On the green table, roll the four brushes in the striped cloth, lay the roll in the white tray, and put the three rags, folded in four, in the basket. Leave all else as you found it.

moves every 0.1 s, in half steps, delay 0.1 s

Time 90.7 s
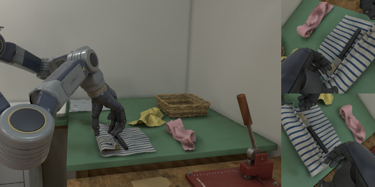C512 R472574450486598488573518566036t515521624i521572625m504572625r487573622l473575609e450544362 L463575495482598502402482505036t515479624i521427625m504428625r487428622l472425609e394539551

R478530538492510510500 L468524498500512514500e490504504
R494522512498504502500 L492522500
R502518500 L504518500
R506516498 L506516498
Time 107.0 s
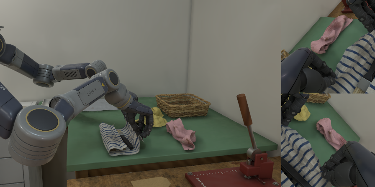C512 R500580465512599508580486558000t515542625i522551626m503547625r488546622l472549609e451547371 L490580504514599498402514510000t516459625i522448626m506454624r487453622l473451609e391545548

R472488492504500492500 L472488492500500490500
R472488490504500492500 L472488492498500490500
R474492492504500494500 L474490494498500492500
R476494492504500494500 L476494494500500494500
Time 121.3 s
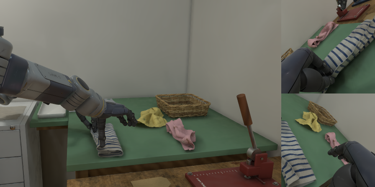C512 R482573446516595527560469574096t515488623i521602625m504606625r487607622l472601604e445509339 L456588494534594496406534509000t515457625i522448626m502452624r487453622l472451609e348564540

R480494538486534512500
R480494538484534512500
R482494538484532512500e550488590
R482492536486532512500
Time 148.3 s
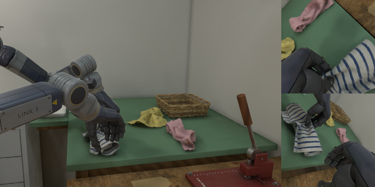C512 R476573426509598519542479588039t514520624i521574626m504574626r488575622l473577609e421540328 L470582475480598495406479475000t516458621i521443624m504443624r488445622l473444610e408553529

Lt501488495r500502500
Lt501487494i499511496m500505498r500502500l500502500
hold
Lm500505498
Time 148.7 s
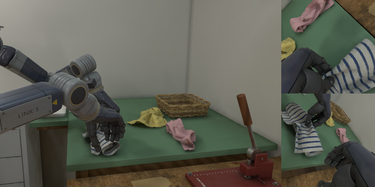C512 R476573426509598519542479588039t514520624i521574626m504574626r488575622l473577609e421540328 L470581475480598495406479475000t516458622i521444625m504444625r488448622l472446610e408553529

Li499511496
hold
Lt501486494
Li499511496m500505498r500501500l500501500
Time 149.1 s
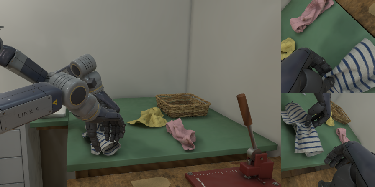C512 R476573426509598519542479588039t514520624i521574626m504574626r488575622l473577609e421540328 L470581475480598495406479475000t516459622i521444625m504445625r488449622l472447610e408553529

L496502500
L496508500
L498512500t502485494i499512496
L498514502
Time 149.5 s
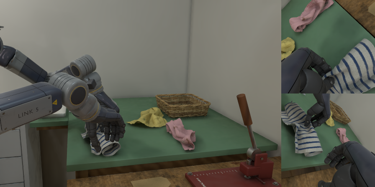C512 R476573426509598519542479588039t514520624i521574626m504574626r488575622l473577609e421540328 L469582475480598495405479475000t516459622i521445625m504445625r488449622l472448610e407553529

L496514502
L496514500t502484494m501505498r500501500
L498510500t501494499i501502499m500496501r499492502l498493502
Lt499521504i501479503m500480503r498471503l496475502
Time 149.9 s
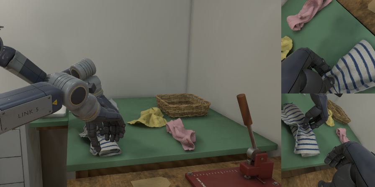C512 R476573426509598519542479588039t514520624i521574626m504574626r488575622l473577609e421540328 L469585475480598495405479475000t515459622i520445625m504446625r488450622l472448610e406555529

Lt500543503i501460501m500459501r499459501l499463499
Lt500548501m500465500r500461498l501464495
Lt501541495i500474497r502477497
Lt500518496m500489498r501488497l503490496
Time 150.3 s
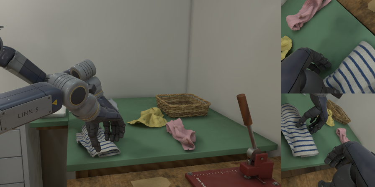C512 R476573426509598519542479588039t514520624i521574626m504574626r488575622l473577609e421540328 L469586475480598495406479475068t515494627i521411628m504411627r486411624l470412610e406555528

Lt500503499l501493497
Lt499496501r500498499
L498498500500500498500t500495501
L498498500500500496500
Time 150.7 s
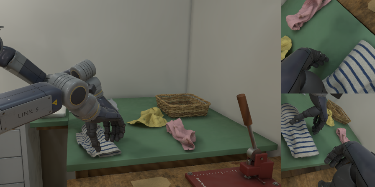C512 R476573426509598519542479588039t514520624i521574626m504574626r488575622l473577609e421540328 L469586475480598495406479475094t515509624i521400626m504400625r487399621l472401605e406555528

L496498500500500496500
L496500502500500496500
L498500502502500494500
hold
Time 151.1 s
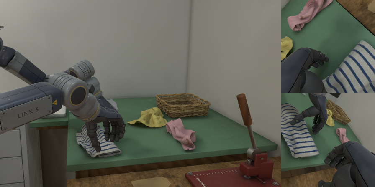C512 R476573426509598519542479588039t514520624i521574626m504574626r488575622l473577609e421540328 L469586475483598495405482475091t515506624i521400626m504400625r487399621l472401605e405556529

L498498500500500496500
L496498500500500494500
L496498500502500494500
L498500500502500496500
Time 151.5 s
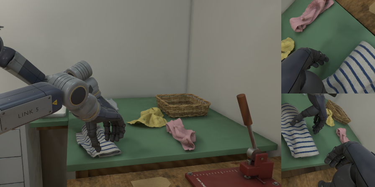C512 R476573426509598519542479588039t514520624i521574626m504574626r488575622l473577609e421540328 L469586475486599496404486474091t515506624i521400626m504400625r487399621l472401605e404556529

L498500500502500496500
L496500500500500496500
L496498500500500496500
L498498502502500494500
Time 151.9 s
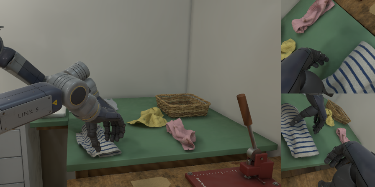C512 R476573426509598519542479588039t514520624i521574626m504574626r488575622l473577609e421540328 L469586475489599497404489474091t515506624i521400626m504400625r487399621l472401605e403557529

hold
L498500500500500496500
hold
hold
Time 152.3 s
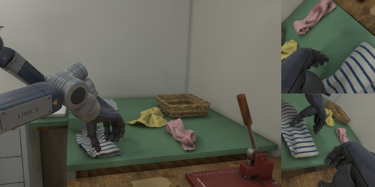C512 R476573426509598519542479588039t514520624i521574626m504574626r488575622l473577609e421540328 L469586475493600498404492474091t515506624i521400626m504400625r487399621l472401605e402558529

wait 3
L496498500
hold
hold
L484490496502488494500
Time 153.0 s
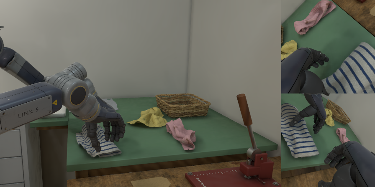C512 R476573426509598519542479588039t514520624i521574626m504574626r488575622l473577609e421540328 L469586475493600498404493474091t515506624i521400626m504400625r487399621l472401605e402558529

L470484492504478488500
L466494490504476490500e502510488
L470508492502480494500
L482514494
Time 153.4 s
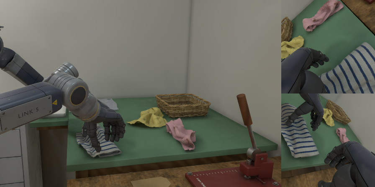C512 R476573426509598519542479588039t514520624i521574626m504574626r488575622l473577609e421540328 L465584474499600500407499462091t515506624i521400626m504400625r487399621l472401605e402559527

L492514498
L498514502
L498514502500498500500
L498514500
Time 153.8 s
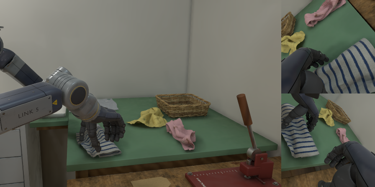C512 R476573426509598519542479588039t514520624i521574626m504574626r488575622l473577609e421540328 L463588473500600500409500458091t515506624i521400626m504400625r487399621l472401605e400561526

L498514500
hold
hold
hold
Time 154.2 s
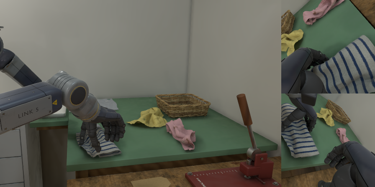C512 R476573426509598519542479588039t514520624i521574626m504574626r488575622l473577609e421540328 L463590473500600500410500457091t515506624i521400626m504400625r487399621l472401605e399562526

L496500500t500494500i500508500m500509500r500509500l500504502
Li500511500m500511500r500511500
Lt500494500m500505500r500506500l500504502
Lt500494500m500504500r500503500l501504502
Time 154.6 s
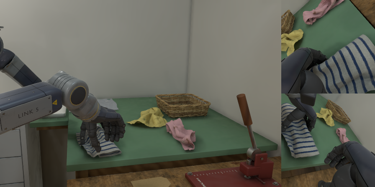C512 R476573426509598519542479588039t514520624i521574626m504574626r488575622l473577609e421540328 L462591473500600500410500457076t516500624i521410626m504409625r487409621l472404607e399563526

Lt500491501i500502500r500505500l501508502
Lt500483500i500506500m500506500r500506500
Lt500479499i499510500m500507500r500506500l500506501
Lt500487499i500508500r500505500l500504500
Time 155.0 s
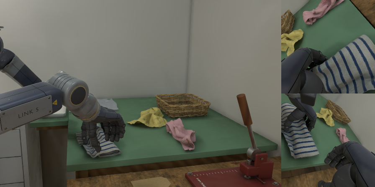C512 R476573426509598519542479588039t514520624i521574626m504574626r488575622l473577609e421540328 L462591473500600500410500457055t515484624i521415626m504414625r487414621l473413609e399563526

Li500507499m500507499r500508500l500508500
Lt500498500i500506500m500506500r500509500l500508500
Lt500499500i500505500l500506500
Lt500499500r500505500l500504500
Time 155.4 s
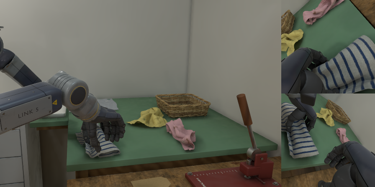C512 R476573426509598519542479588039t514520624i521574626m504574626r488575622l473577609e421540328 L462590473500600500410500457049t515483624i521419625m504419625r487421622l473421609e399563526

Lt500499500m500503500r500504500
Li500502500r500504500l500502500
Lt500493499i500505499m500503499
Lt500485498i500508499m500505499
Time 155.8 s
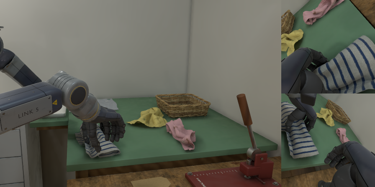C512 R476573426509598519542479588039t514520624i521574626m504574626r488575622l473577609e421540328 L462590473500600500409500457050t516485625i521420626m504421625r487425622l473424609e399563526

Lt501479496i500512498m500506499
Lt501479496m500506499l500501500
Lt501479496r500503500
Lt501479496m500507499
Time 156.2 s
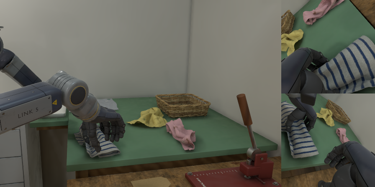C512 R476573426509598519542479588039t514520624i521574626m504574626r488575622l473577609e421540328 L462590473500600500409500458048t516484624i521421625m504422625r487425622l473425609e399563526

Ll500501500
L500502502
Lm501507499
hold
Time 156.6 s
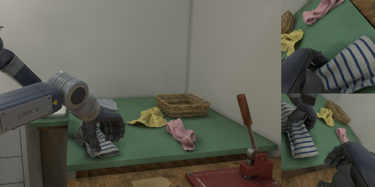C512 R476573426509598519542479588039t514520624i521574626m504574626r488575622l473577609e421540328 L462590473500600500409500458047t516484624i522422625m503422625r487424622l473426609e399562526

Lt500478496i499512499
hold
hold
Lr501504499l500501500
